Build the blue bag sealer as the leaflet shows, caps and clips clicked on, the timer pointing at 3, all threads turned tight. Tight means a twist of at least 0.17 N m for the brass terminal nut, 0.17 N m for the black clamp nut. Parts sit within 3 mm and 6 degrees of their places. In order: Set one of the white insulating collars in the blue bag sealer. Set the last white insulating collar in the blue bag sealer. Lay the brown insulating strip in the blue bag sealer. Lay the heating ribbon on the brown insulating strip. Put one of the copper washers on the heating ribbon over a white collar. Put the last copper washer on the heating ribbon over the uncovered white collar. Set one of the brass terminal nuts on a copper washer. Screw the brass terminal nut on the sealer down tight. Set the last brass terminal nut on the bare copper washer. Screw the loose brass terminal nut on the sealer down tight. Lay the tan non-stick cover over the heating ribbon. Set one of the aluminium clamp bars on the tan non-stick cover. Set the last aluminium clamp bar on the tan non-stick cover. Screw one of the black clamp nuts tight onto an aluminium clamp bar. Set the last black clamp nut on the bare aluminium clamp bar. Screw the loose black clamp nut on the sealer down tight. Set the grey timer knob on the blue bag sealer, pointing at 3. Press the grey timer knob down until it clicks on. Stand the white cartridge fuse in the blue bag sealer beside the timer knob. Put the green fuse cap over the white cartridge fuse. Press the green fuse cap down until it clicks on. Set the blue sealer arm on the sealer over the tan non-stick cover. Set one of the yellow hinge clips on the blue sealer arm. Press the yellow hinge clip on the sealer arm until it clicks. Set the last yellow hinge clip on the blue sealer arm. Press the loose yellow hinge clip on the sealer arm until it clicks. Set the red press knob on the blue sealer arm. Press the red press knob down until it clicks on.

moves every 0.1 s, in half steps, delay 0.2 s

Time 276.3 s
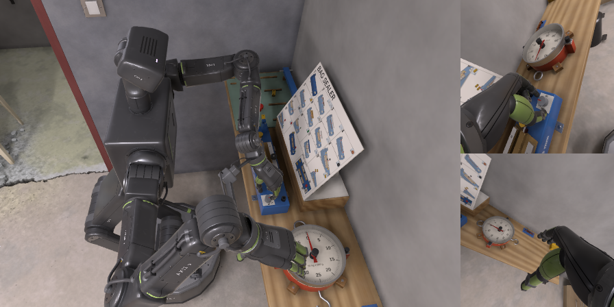C552 R525668311500600500600500506096t515488623i521606624m504606625r487607622l472604602e455677295 L537751400500600500416500555018t515477625i515429626m506457574r490460566l479460559e517682489

L490504505498478500500
L492508504498488500500e501498484
L494514504500496500500e501500488
L494516504e502512496
L494522508i500501500e502516498
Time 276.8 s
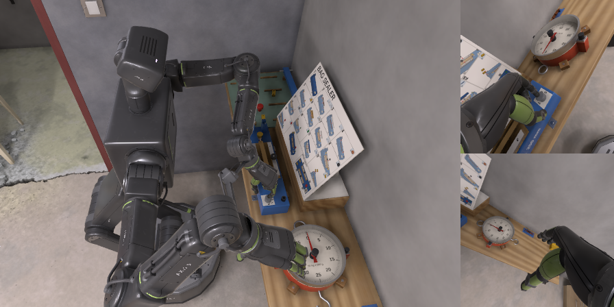C552 R525667311500600500600500506096t515488623i521606624m504606625r487607622l472604602e455677295 L535752401500600499407501537018t515477625i515429626m506457574r490460566l479460559e518683485

L493530510
L493534510i500501500
L491538510i500501500
L491540510
L491538510
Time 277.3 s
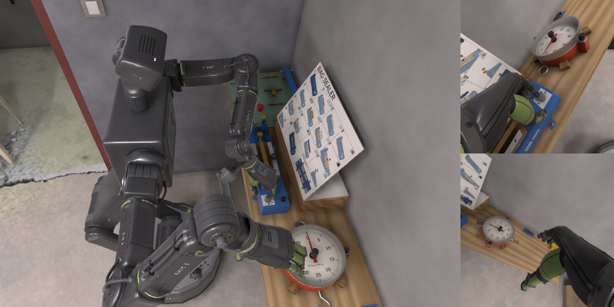C552 R524667311501600500600499506096t515488623i521606624m504606625r487607622l472604602e455677294 L535753401504600497407505537018t515477625i515430625m506457575r490460566l479460559e518684486

L493530510
L494518508i501502501
L498502504
L502488500
L512480497i500503500
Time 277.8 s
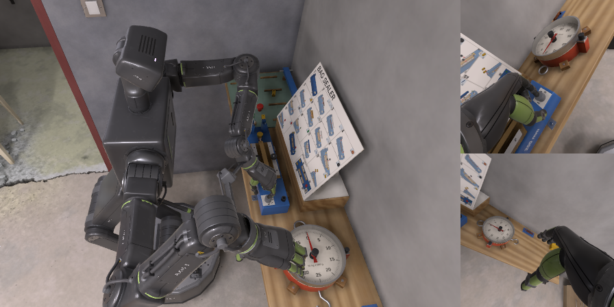C552 R525668311501600500600499506096t515488623i521606624m504606625r487607622l472604602e455677294 L535753401503600497407504537019t515477625i515429625m506457575r490460566l479460559e518685486

L520476493i500501500
L521480491i500499500
L516486493
L510492499
hold
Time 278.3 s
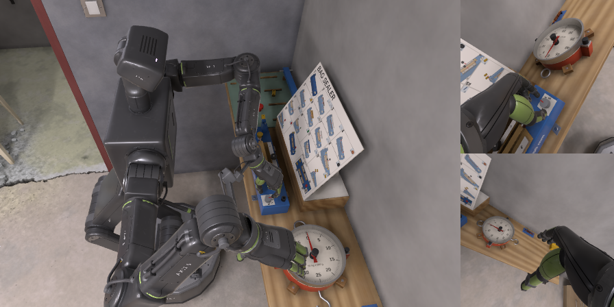C552 R525668311500600500600500506096t515488623i521606624m504606625r487607622l472604602e455677294 L539749399500600499407501537018t515477625i516431626m506457575r490460566l479460559e518683485

hold
L498498502
L498496502t500494500i499505500
L498486506e498488498
L497474516500498500500t500494500i500506500e496476506
L496474544502496498500t500496499i500504499m500500499
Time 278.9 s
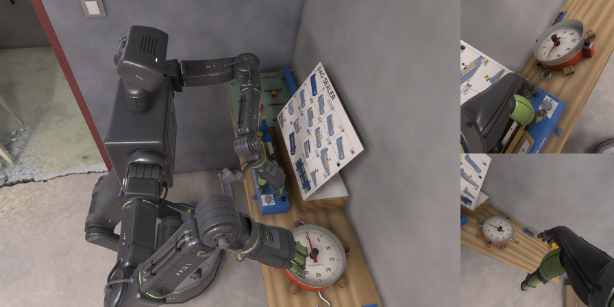C552 R525668311500600500600500506096t515488623i521606624m504606625r487607622l472604602e455677294 L540749399500600499407501537017t515476625i515431626m506457575r490460566l479460559e518682484

L492480572504494498500t500492498i501508498m500500497r500500498l500500499
L491484594506492498500t500498499i500503499m500500499r500500499l500501500
L492486606508490498500t500496499i501506499m500500499r500500499l500500499
L490486610508490498500t501494498i501507498m500500497r500500497l500500497e474478581
L490486610508490498500l501500497e467480582
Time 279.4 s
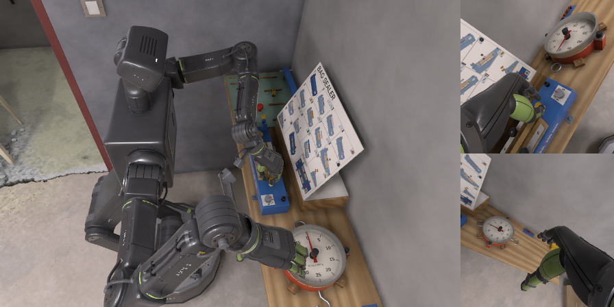C552 R525668311500600500600500506096t515488623i521606624m504606625r487607622l472604602e455676294 L539743416502600502405501532002t515466623i516440624m507457573r490460565l479461559e514676501

L490484608506490498500t500504502i499494502m500500502r500500502l500500502e459480582
L490486610508490500500m500500502r500500502l500500502
L490486610508490500500t499507502m500500502r500500502l500500502
L490484610508490498500m500500502r500500501l500500501
L490486610508490498500i500499500e436496579
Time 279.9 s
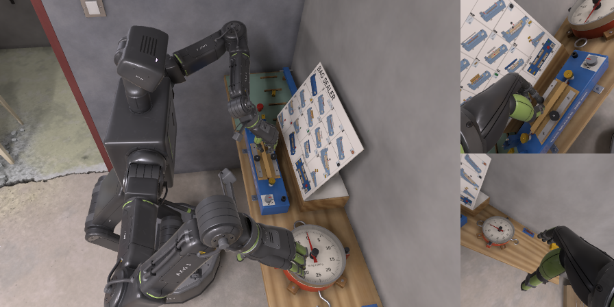C552 R525668311500600500600500506096t515488623i521606624m504606625r487607622l472604602e455677294 L537740443503600508403501523002t516466624i516440625m507457573r490460565l479461559e505672520

L492486608508490500500e432498572
L492494608508490500500e428508568
L490504608508490498500e426518562
L490522604508490498500
L491540598508490500500
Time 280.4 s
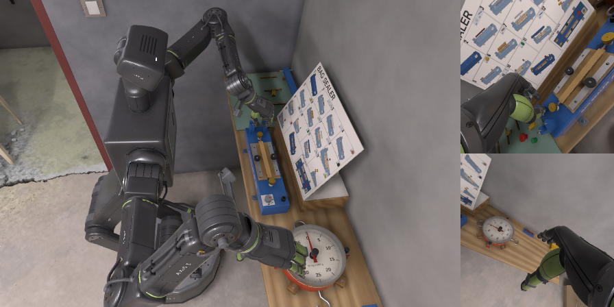C552 R525668311500600500600500506096t515488623i521606624m504606625r487607622l472604602e455677294 L535737476503599516401500513006t515469624i515438626m507457575r490460566l478461559e482674545

L491558592508490500500
L494566582508490500500
L495568562506492500500
L496564542504494498500e488522507
L497550520
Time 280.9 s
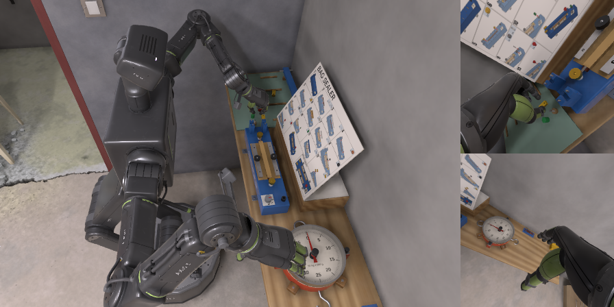C552 R525668311500600500600500506096t515488623i521606624m504606625r487607622l472604602e455677294 L534749499501597522400500505006t515469624i515438626m507457575r490460566l478461559e470683554

L498536506
L500518500
L500504500
hold
hold
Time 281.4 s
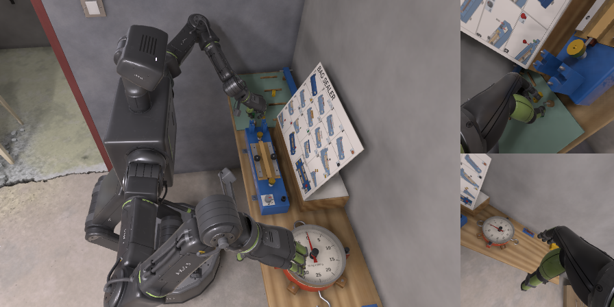C552 R525668311500600500600500506096t515488623i521606624m504606625r487607622l472604602e455677294 L534762504501597524400500502006t515469624i515438626m507457575r490460566l478461559e469688554

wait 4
L498510500502500500500
L496522498502502500500
L496522500e502520500
L498516502e498520502
L498510502
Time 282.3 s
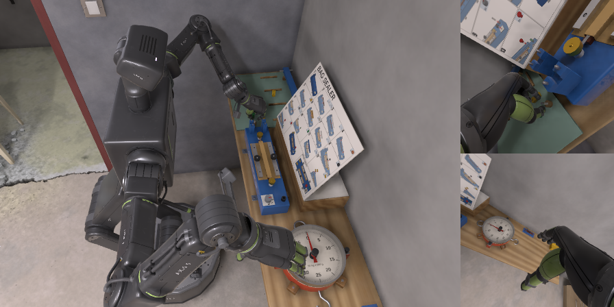C552 R525668311500600500600500506096t515488623i521606624m504606625r487607622l472604602e455677294 L533764504501597525400500503006t515469624i515438626m507457575r490460566l478461559e470689554

hold
hold
hold
Lt500495500i500505500
hold
Li501506500
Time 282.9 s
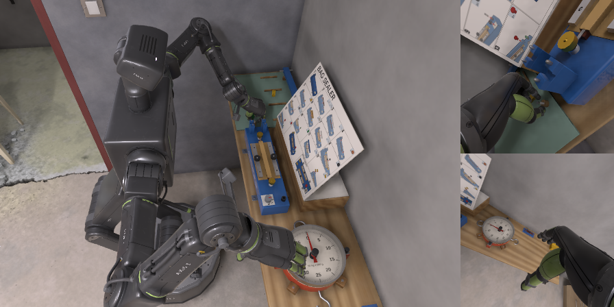C552 R525668311500600500600500506096t515488623i521606624m504606625r487607622l472604602e455677294 L533766504501597525400500503006t515469624i515438626m507457575r490460566l478461559e470691554

Lt500496500i501506500
Lt500496500i501506500
Lt500496500i501506499
Lt500497499m500500499
Lt501493497i501508496m500500497r500499498l501500498
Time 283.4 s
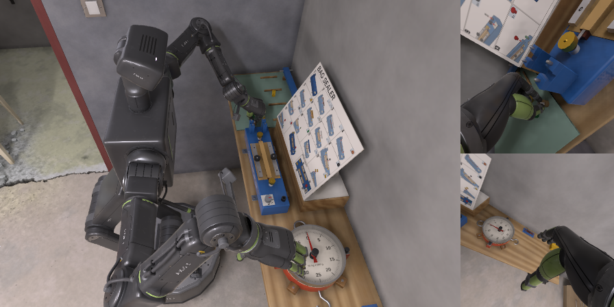C552 R525668311500600500600500506096t515488623i521606624m504606625r487607622l472604602e455677294 L533766504501597525400500503000t515463625i516445626m507457575r490460566l478461559e470691554

Lt501491496i501509496r500500497
Lt501490497i501510497m500500497l501500497
Lm500500497r500500497
Lm500500497r500500497l501500498
Lm500500497r500500497l500500498
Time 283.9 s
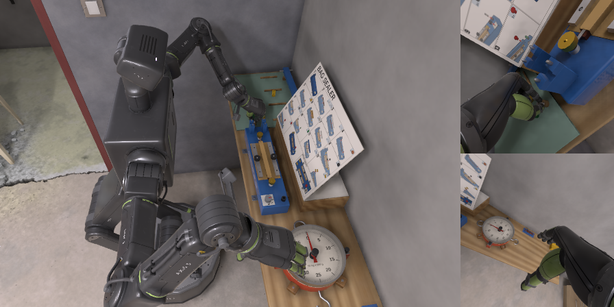C552 R525668311500600500600500506096t515488623i521606624m504606625r487607622l472604602e455677294 L533766504501597525400500503000t515462624i516446626m507456571r490460563l479461557e470691554

L498494502
L498484502t502491497m500500497r500500497l500500498
L498466502
L498444500m500500497r500499497l500499498
L498428494
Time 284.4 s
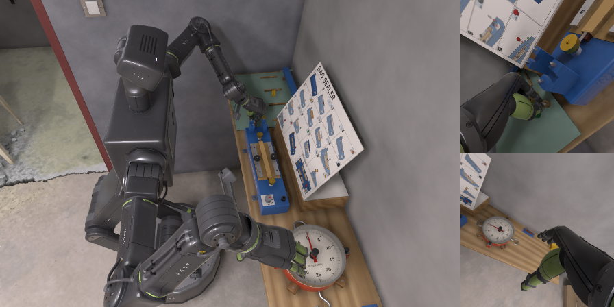C552 R525668311500600500600500506096t515488623i521606624m504606625r487607622l472604602e455677294 L533764504501597525400500503000t515462624i516447626m507456567r491460559l479461554e470691554

L499420484t501492498i501508497m500499498r499499499l500499499
L500430462t501495499i501505498r499498500l500499499e525466487
L502448432m500500501r499499501l500499501e562462467
L503466410t502495498m500500503r500499502l500500502e587464449
L503478400r500500502e598468431
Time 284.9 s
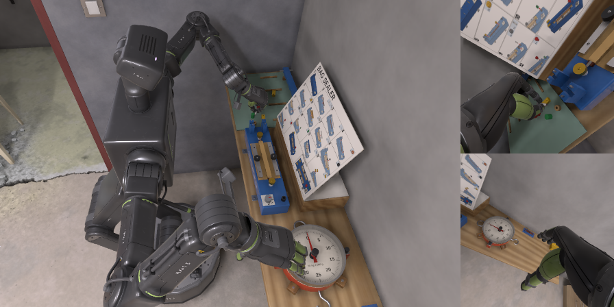C552 R525667311501600500600499506096t515488623i521606624m504606625r487607622l472604602e455677294 L533745495501597525400501503000t514463625i516446626m507456564r490458557l478459552e474682552

L506484398500498500500e596472423
L508486398e591478415
L512490398e583484408
L516492399e573488406
L519496401e563494403
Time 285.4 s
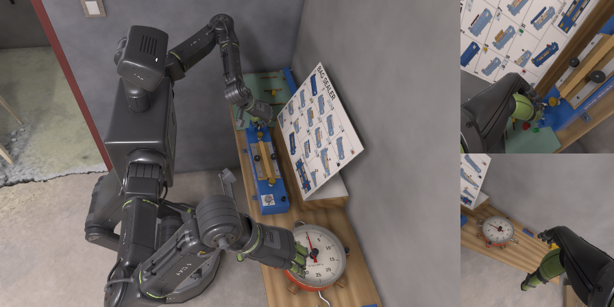C552 R525668311500600500600500506096t515488623i521606624m504606625r487607622l472604602e455677294 L535741470501597526400500502000t515463624i516446626m507456567r490458559l478459554e495676535

L523500401e555502403
L525502403e546502400
L527502403
L527502403
L527502403
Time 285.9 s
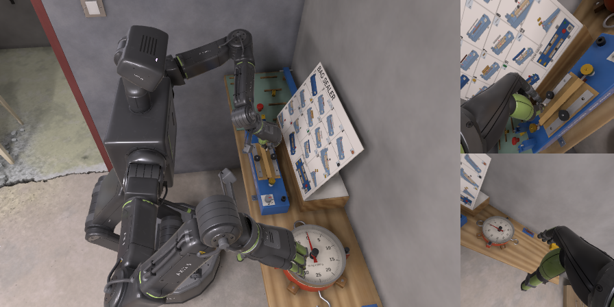C552 R525668311500600500600500506096t515488623i521606624m504606625r487607622l472604602e455677294 L542741442500597526400500502000t515463624i516446626m507456567r490458559l478459554e511675508

L527502403t502493498i501506498
L525502403t502492498i501507498m500500499r500500499l501500499
L525502403t502491498i501508498e505534404
L525502407498502496500i501509497m500500498r500499498l500499498e503560410
L522506423i502510496m500500498r500499498e498564424
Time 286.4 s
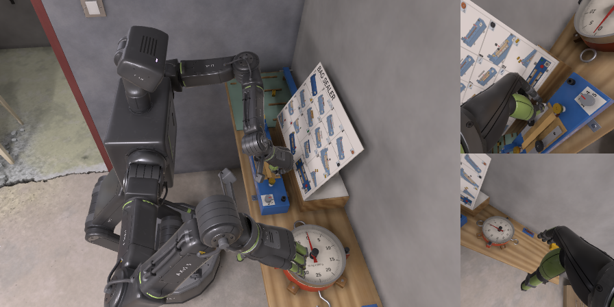C552 R525668311500600500600500506096t515488623i521606624m504606625r487607622l472604602e455677295 L549742415500597526400499502000t515462624i516446626m507456566r490458559l478459554e517679481

L515510449500500498500t502491497m500500498r500499498l500499498e493544444
L508516472m500499498e494530464
L500522492t502492498i501507498e499526484
Re500500500 L498520502t502495499i500505499m500500501l501501501e498524494
Lt502496499m500501503r500501502l501501502
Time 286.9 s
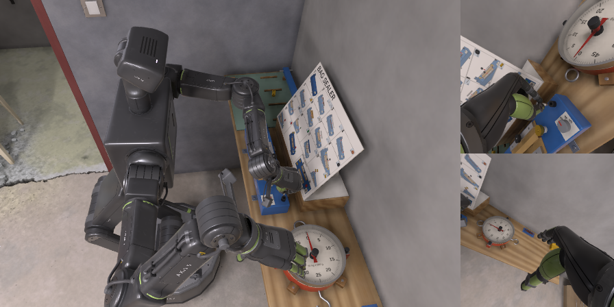C552 R525667311500600500600500506096t515488623i521606624m504606625r487607622l472604602e455677295 L554745398501597526400500502000t515462624i517447626m507455563r490457557l478458551e516692464

L498498502r500501503
Lm500501503l500501502
hold
hold
L498498502500500496500
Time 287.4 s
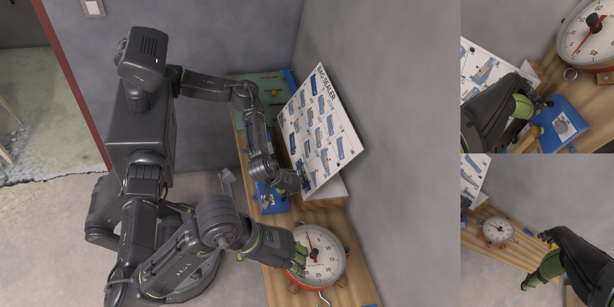C552 R525668311500600500600500506096t515488623i521606624m504606625r487607622l472604602e455676295 L554748399501597525400501502000t517462625i516447626m507456567r490458559l479460554e516695464

L498500502500500492500t500495498i501505498r500500501l500500501
L496500500501500490500e498510492
L496500500501500490500e498516494
L496502500500500492500e498518494
L498500502500500494500e498512494
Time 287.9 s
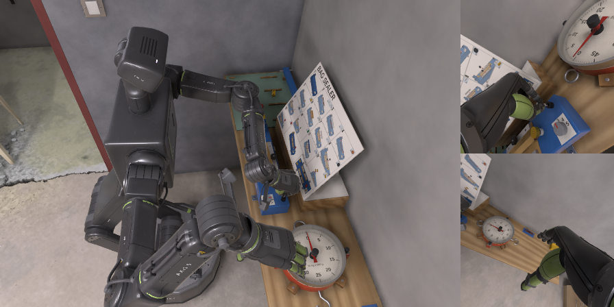C552 R525668311500600500600500506096t515488623i521606624m504606625r487607622l472604602e455677295 L554748398507596526400506502000t516462624i517447626m507456567r490459560l478460555e516695463

Le498508494
L498498502
hold
hold
hold
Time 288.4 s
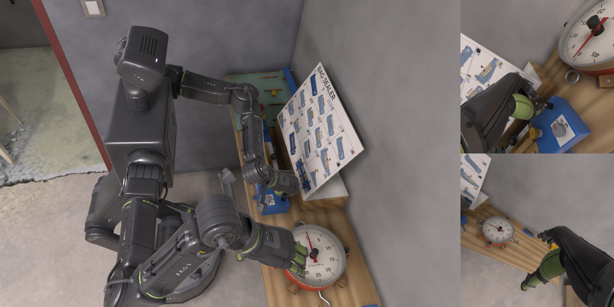C552 R525668311500600500600500506096t515488623i521606624m504606625r487607622l472604602e455676295 L554749398510596526401510502000t516462624i517447626m507456567r490458560l478460555e516698463

Lt499496499m500500501l501500500
L498496504
Li500504499
Lt500496499i501505498m500500499
Li501506498r500500499l500500499
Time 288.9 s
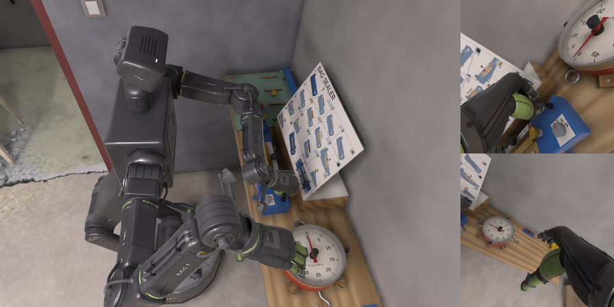C552 R525668311500600500600500506096t515488623i521606624m504606625r487607622l472604602e455676295 L554749398510596526401510502000t516460624i517448625m507456568r490458560l479460555e516698464

Lt500494498i501506497m500499498r500500498l500499498
L496498502502500500500t500493498i501507498m500500497r500499497
L496498500504500500500t500497499i500504499m500500497l500499498
L498498500506500498500i500503499m500500499r500500499l500500499
L500498500510500499500i501504499m500500502r500500501l500501501
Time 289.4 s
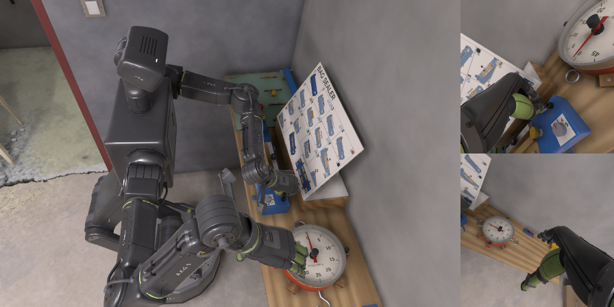C552 R525668311500600500600500506096t515488623i521606624m504606625r487607622l472604602e455676295 L554749398510596527400510503000t515460624i517449625m507456565r490458558l479459553e516698463

L500498500514500499500t500497499i501503499r500501502
L500498500512500499500m500500502l501501502
L498498500508498498500m500500501
L498498502t500494499i500503499m500500501r499500501e495510488
L498498504502500500500i500502499
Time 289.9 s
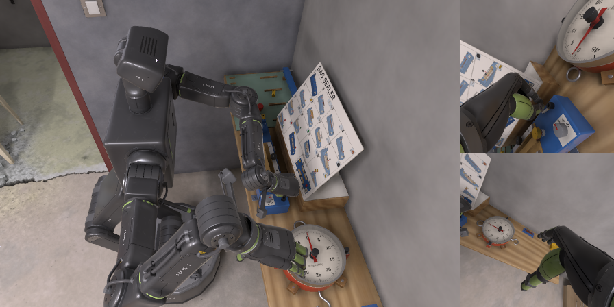C552 R525668311500600500600500506096t515488623i521606624m504606625r487607622l472604602e455676295 L554749398511593536401510503000t515462624i517451625m507456567r490459559l479460554e515697458

Lt500494499
L498500502t500495499i501500500m500500502r500500501l500500501
Lt500496499i500499500m500500503r500501502l500500502
Lm500500503r500501503l500500503
Li500499500m500500503
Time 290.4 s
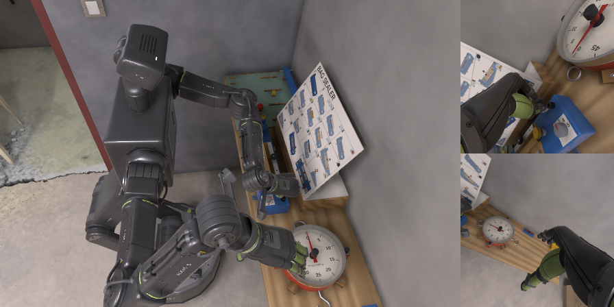C552 R525668311500600500600500506096t515488623i521606624m504606625r487607622l472604602e455676294 L554749398510592538401510503000t515462625i518451625m507456569r490459561l479460555e514699457

L498498504r500500502
Lt500497499l501500501
Lr500500501
Lm500500501r500500501
Lt500496499
hold
hold
hold
Lt500497499i500498500
hold
hold
Lt500496499i500499500
Lm500500499
hold
Lr500500499
Lt500497499
Li500498500
hold
Li500499500
hold
hold
hold
Ll500500499
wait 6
Lt500497498
hold
Lt500496499
Lt500495499i500500499m500500499r500500499
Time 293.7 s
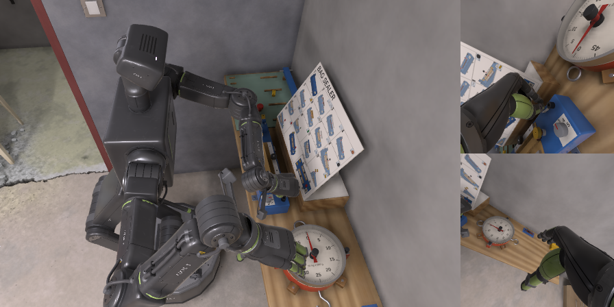C552 R525668311500600500600500506096t515488623i521606624m504606625r487607622l472604602e455676294 L554749398511592538401510503000t515462624i518451625m507456572r490460564l479460557e514699458

Lt500499500i500492502
Lt499515502i497475504
Lt499531503i497454502m500500502r500500501
Lt500546499i498454499r500500502l500500501
Lt501538496i500464494m499500503l500500502
Lt501524495r500500502
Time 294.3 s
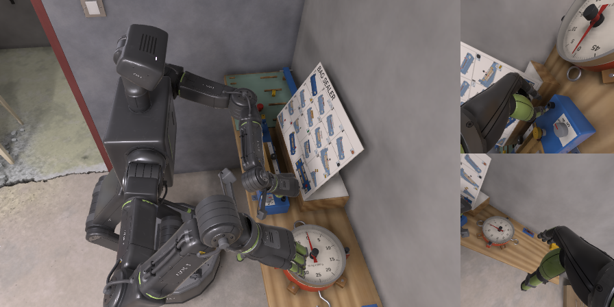C552 R525668311500600500600500506096t515488623i521606624m504606625r487607622l472604602e455676294 L554749398511592538401510503029t514482627i515420629m507456572r490460563l479460557e514699458

Lt501510497m500500501
Lt500503499r500500501l501501501
hold
L498494502
L498482502
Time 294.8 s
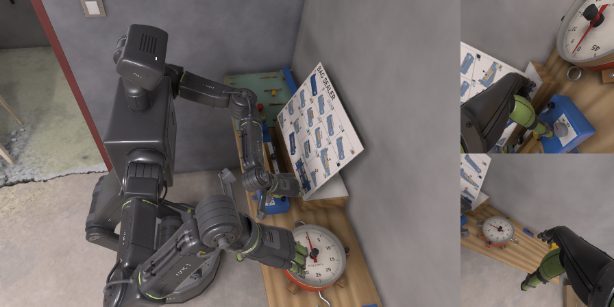C552 R525668311500600500600500506096t515488623i521606624m504606625r487607622l472604602e455676294 L554749398511592538401510503071t515513623i516398625m506456574r490460566l479461559e514699458

L498470504498500500500t500499501i499496499
L497466512490500503500
L499468520480502505500
R498498504 L498474528470502506500
L498478532465502510500e512498577
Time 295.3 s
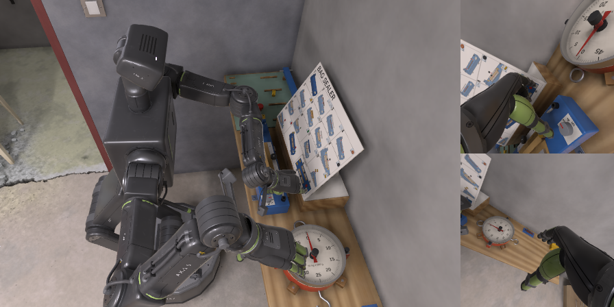C552 R525668311500600500600500506096t515488623i521606624m504606625r487607622l472604602e455676294 L554744399510593535400509503072t515513623i515395624m506456574r490460566l479461560e515696460

L498482532465504512500e508500579
L498488528469504508500e504506566
L497506520478502507500e499522550
L497520512484500505500e496528532
L498542508e495530516
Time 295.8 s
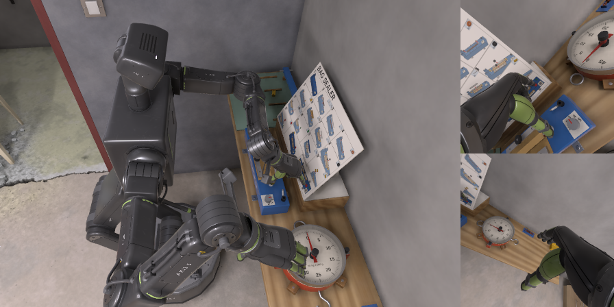C552 R525668311500600500600500506096t515488623i521606624m504606625r487607622l472604602e455677294 L554739405502600506400502504072t515512623i515394624m506456574r490460566l479461560e518697480

L498560504e496532502
L498560502
L498556502
L498544502
L498532504
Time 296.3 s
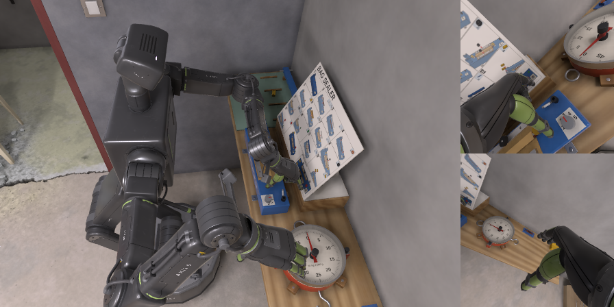C552 R525668311500600500600500506096t515488623i521606624m504606625r487607622l472604602e455677294 L554751406500600499400500504072t515512623i515394624m506456574r490460566l479461560e517705485

hold
L504526506502500506500i503502501
Li503504502
L506522506i504504502
Li504504502
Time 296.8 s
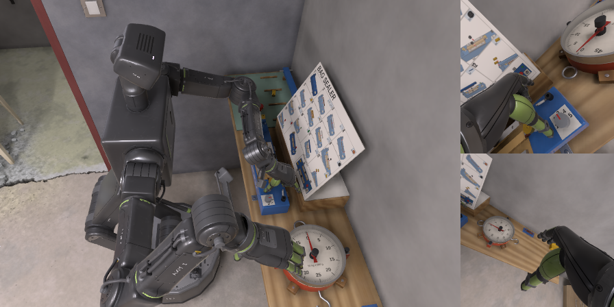C552 R524667311501600500600499506096t515488623i521606624m504606625r487607622l472604602e455676294 L553756406505600498400505505073t515512623i513391622m506456574r490460566l479461560e516709485

Lt500485502i503514503
L504522506i502513503
Lt500487501i502515502
Li502520497
Li502520495
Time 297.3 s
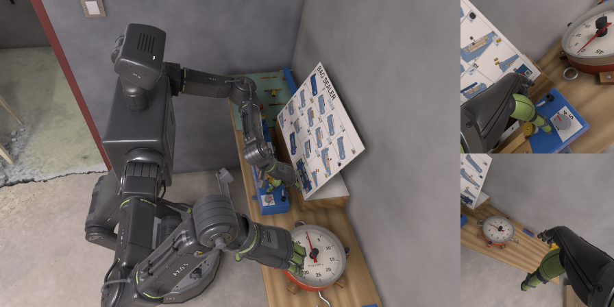C552 R524668311501600500600499506096t515488623i521606624m504606625r487607622l472604602e455677294 L554756406506600498400506504060t515500624i513394623m506456574r490460566l479461560e516709485

Lt500504499i502525488
Lt500513498i503527489
Li502515491
Li501511497
Li501512500
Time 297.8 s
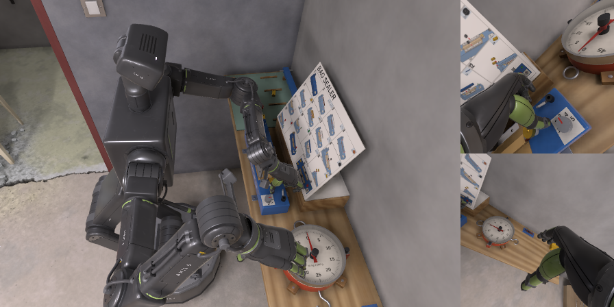C552 R525668311500600500600500506096t515488623i521606624m504606625r487607622l472604602e455676294 L555757406502600498400502504043t516496626i516420611m506456574r490460566l479461560e516709485

Lt500501500i500502500
Lt500494501i500501499m500500498r500500499l500499498
Lt500490501i501502498m500500497r500500497l500500497
Li501504498m500500497l501500497
Lm500500497r500500497l501500497
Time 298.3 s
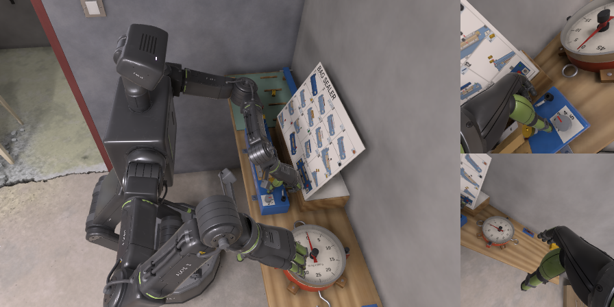C552 R525668311500600500600500506096t515488623i521606624m504606625r487607622l472604602e455676294 L555758406500600498400500504046t515504625i517431608m506456574r490460566l479461559e516709485

Lt501492501m500500497r500500497
Lt501492501m500500497r500500497l500500498
Lm500500497r500500497l500500498
Lt501491501m500500497r500500497l500500498
Lm500500497l500499498
Lm500500497r500499498l500499498
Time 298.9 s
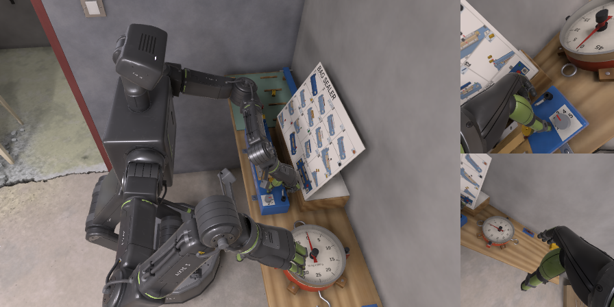C552 R525668311500600500600500506096t515488623i521606624m504606625r487607622l472604602e455676294 L554758406499600499400499504042t514503625i518435606m506456568r490460560l479461555e516709485

Lm500500497
Lm500499498r500499499l500499499
Lm500499498r499499499l500499499
Ll500499499
Lr500499499l500499499
Lr500499499
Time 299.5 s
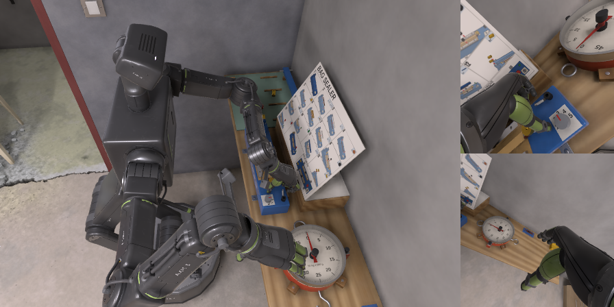C552 R525668311500600500600499506096t515488623i521606624m504606625r487607622l472604602e455676294 L554758406499600499400499504042t514503624i518435606m506455563r490459557l478459552e516709485

Lr500498499
hold
hold
hold
hold
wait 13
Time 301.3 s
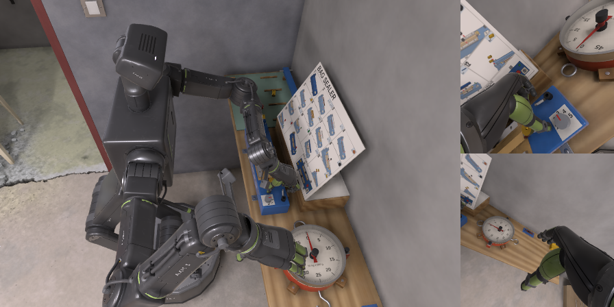C552 R525668311500600500600499506096t515488623i521606624m504606625r487607622l472604602e455676294 L554758406499600499400499504043t514503624i518435606m507455562r490457556l478458551e516709485

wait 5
L500510504
L502514506
L502518506
L502524506502500498500
L502530506
L500534508
